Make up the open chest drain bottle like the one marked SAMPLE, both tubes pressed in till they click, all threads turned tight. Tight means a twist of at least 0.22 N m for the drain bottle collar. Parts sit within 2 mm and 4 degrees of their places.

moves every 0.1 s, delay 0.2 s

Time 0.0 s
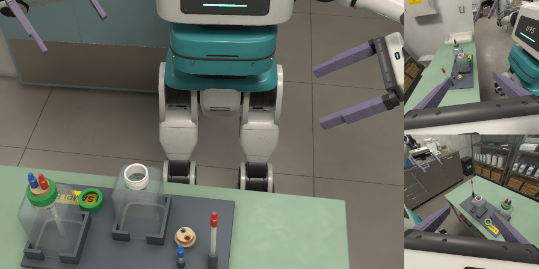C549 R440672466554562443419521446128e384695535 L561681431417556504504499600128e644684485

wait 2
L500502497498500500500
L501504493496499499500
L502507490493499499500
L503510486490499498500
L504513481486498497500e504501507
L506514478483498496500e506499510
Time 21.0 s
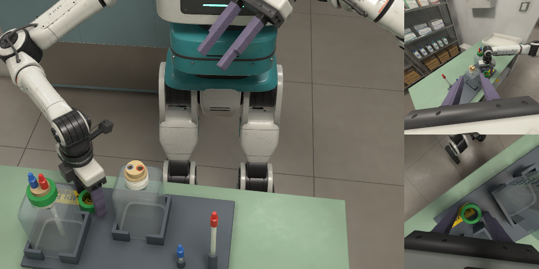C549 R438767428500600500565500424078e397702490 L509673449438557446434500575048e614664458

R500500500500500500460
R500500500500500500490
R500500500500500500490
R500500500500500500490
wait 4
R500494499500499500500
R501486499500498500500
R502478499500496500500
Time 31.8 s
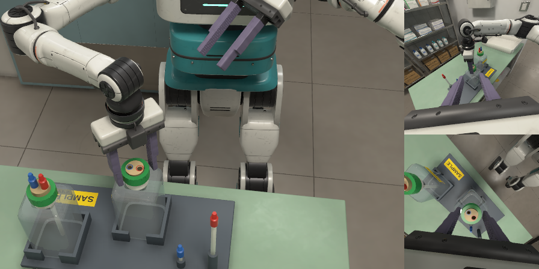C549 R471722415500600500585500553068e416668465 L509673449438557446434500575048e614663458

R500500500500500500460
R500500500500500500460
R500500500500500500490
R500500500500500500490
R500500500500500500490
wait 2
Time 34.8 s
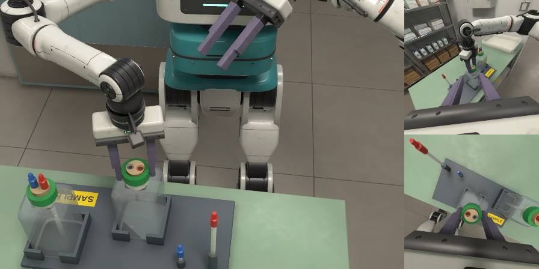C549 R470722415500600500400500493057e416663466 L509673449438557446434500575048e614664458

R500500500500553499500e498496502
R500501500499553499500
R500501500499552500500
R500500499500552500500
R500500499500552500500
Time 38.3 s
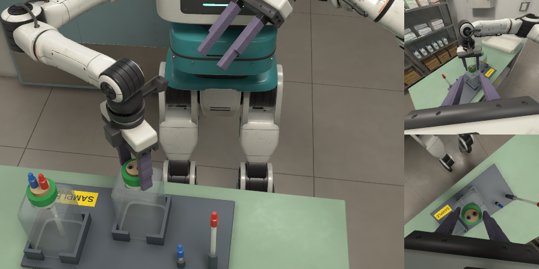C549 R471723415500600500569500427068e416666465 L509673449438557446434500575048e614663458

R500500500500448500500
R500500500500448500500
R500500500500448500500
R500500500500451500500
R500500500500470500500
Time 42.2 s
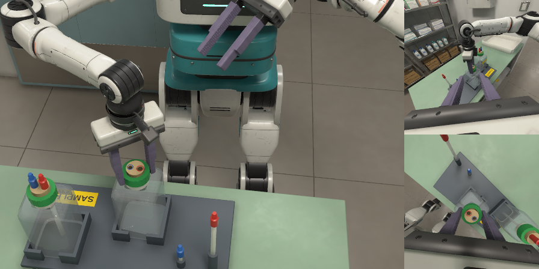C549 R470723415500600500407500464057e416664466 L509673449438557446434500575048e614664458

R500501500501552500500
R500501500500552500500
R500501500500552500500
R500500500500552500500
R500500500500552500500
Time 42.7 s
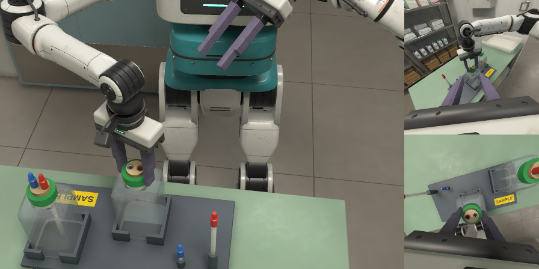C549 R471723415500600500419500559057e416662466 L509673449438557446434500575048e614664458

R500500500500552499500
R500500500500553499500
R500501499500549500511e500495501
R501500499500530500500
hold
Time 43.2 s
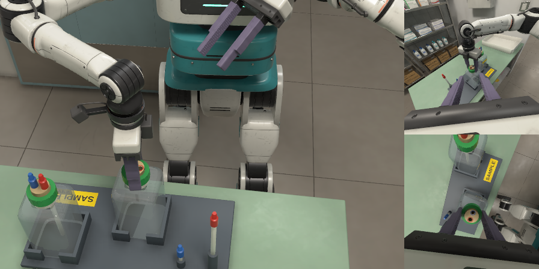C549 R470723415500600500506500600057e416661466 L509673449438557446434500575048e614664458

R500500500
R500500500500496500500
R500500500500478500500
R500500500500458500500
R500500500500449500500
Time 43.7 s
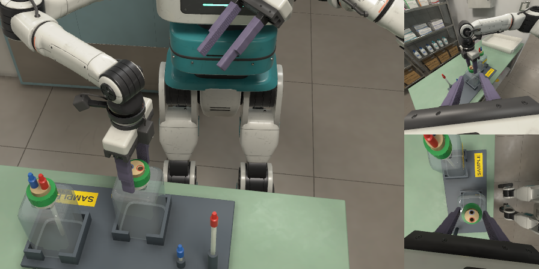C549 R471723415500600500530500595068e416659466 L509673449438557446434500575048e614663458

R500500500500448500500
R499500500500448500500
R499501500500448500500
R500500500500448500500e499500501
R500500500500448500500
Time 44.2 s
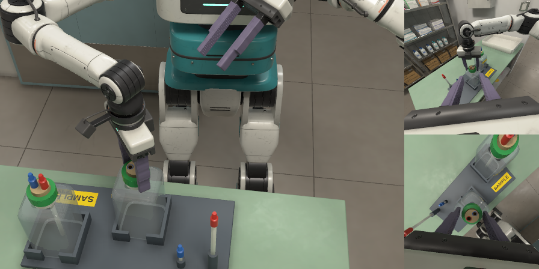C549 R471723415500600500443500582068e416662466 L509673449438557446434500575048e614663458

R501500500500448500500
R501500500500448499500
R500500500500448499500
R499500500500448500500
R499500500500447500500
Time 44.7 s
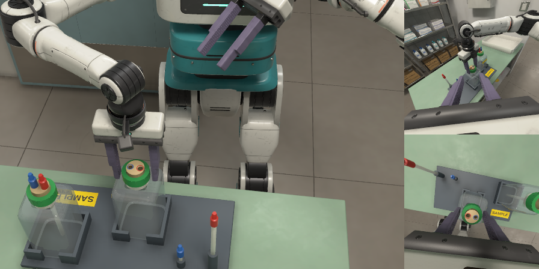C549 R471723415500600500400500497068e416663466 L509673449438557446434500575048e614663458

R500500500500447500500
R500500500500448500500e500500500
R501500500500448500500
R501500500500448500500
R500500500500448500500
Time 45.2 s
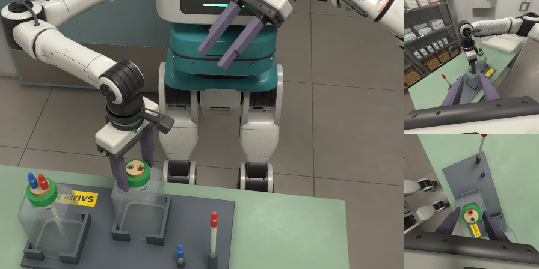C549 R470723415500600500449500414068e416665465 L509673449438557446434500575048e614663458

R499500500500448500500
R499500500500448500500
R500500500500448500500
R500500500500448500500e499499501
R500500500500448500500
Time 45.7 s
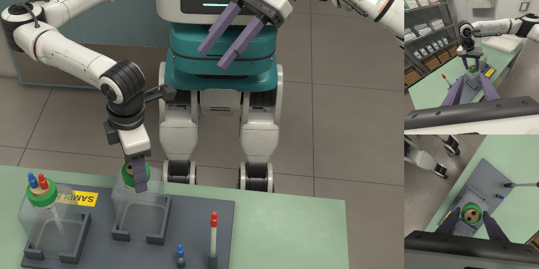C549 R470723415500600500545500411068e416666465 L509673449438557446434500575048e614663458

R500500500500448500500
R500501500500448500500
R500500500500448500500
R500500500500448500500
R500500500500451500500
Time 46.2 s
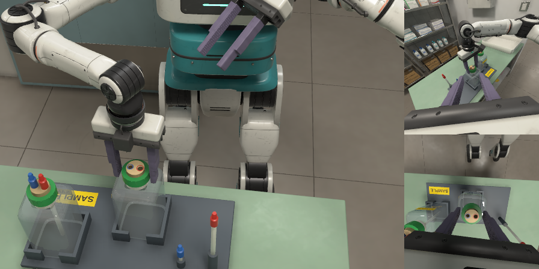C549 R470723415500600500599500489068e416667465 L509673449438557446434500575048e614663458

R500500500500470500500
R500500500500490500500
hold
R500500500500500500460
R500500500500500500460
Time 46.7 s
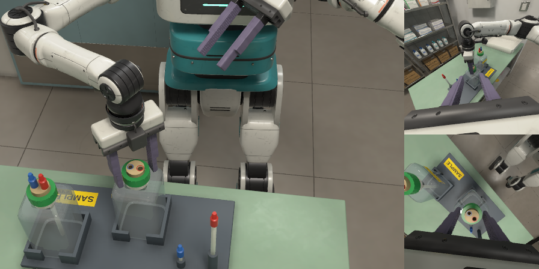C549 R471723415500600500585500553068e416668465 L509673449438557446434500575048e614663458

R500500500500500500460
hold
R500500500500500500460
R500500500500500500490
R500500500500500500490
R500500500500500500490
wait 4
R500500500500522500500
R500500500500543500500e501494500
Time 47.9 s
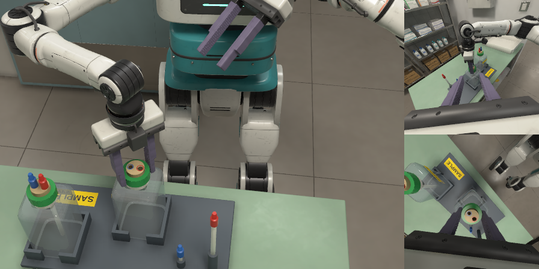C549 R471723415500600500584500553057e416668465 L509673449438557446434500575048e614663458

R500500500500550500500
R500500500500551500500
R500500500500551500500
R500500500501550500500
R500500500501550500500
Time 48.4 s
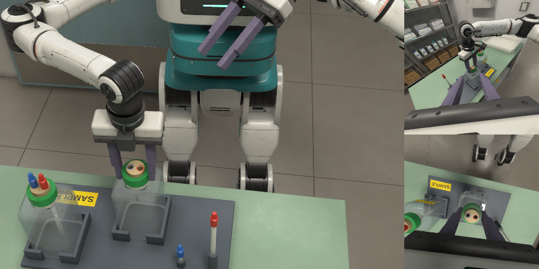C549 R471723415500600500599500485057e415667466 L509673449438557446434500575048e614664458

R500500500500551500500
R500500500500551500500
R500500500500550500500
R501500500500550500500
R501500500500551500500
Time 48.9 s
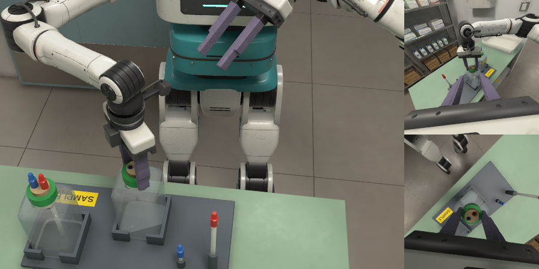C549 R470724415500600500544500410057e416666465 L509673449438557446434500575048e614664458

R500500500500551500500e499496501
R500501500500547499500
R500500500500529499500
hold
hold
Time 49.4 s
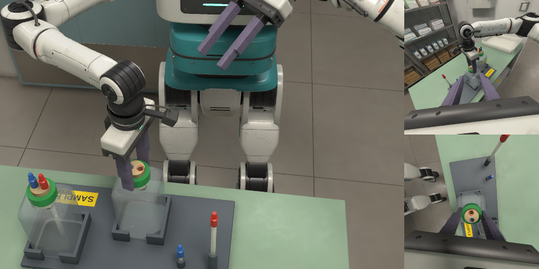C549 R470724415500600500453500412057e416665466 L509673449438557446434500575048e614663458

hold
R501500500500503500500
R501500500500506500500
R500500500500507499500
R500500500500506499500
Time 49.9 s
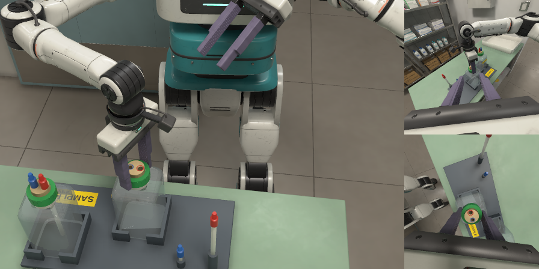C549 R471724415499600500444500417057e416665465 L509673449438557446434500575048e614663458

R500500500500506499500
R501500500500507500500
R501500500500507500500
R500500500500506499500
R500500500500506499500
